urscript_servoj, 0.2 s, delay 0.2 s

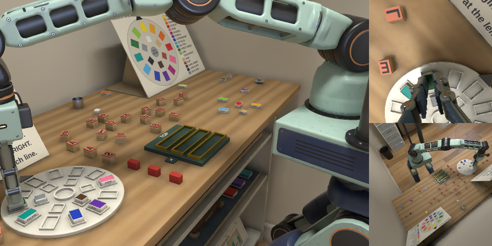R joints -52 69 22 38 -21 75 -5, 384 597 42, 0 1 -100, 95 -32 0, 12. Torso joints 302. Base. Camera -228 817 435, 61 -69 -40, -75 -66 0
servoj([-0.9131, 1.2041, 0.3835, 0.6577, -0.3635, 1.3169, -0.0952])
rq_move(232)
set_torso([0.302])
set_base([0.000, 0.000, 0.0000])

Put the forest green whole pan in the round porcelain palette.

servoj([-0.9136, 1.1944, 0.3840, 0.6541, -0.3615, 1.3293, -0.0961])
rq_move(197)
set_base([0.000, 0.000, -0.0002])
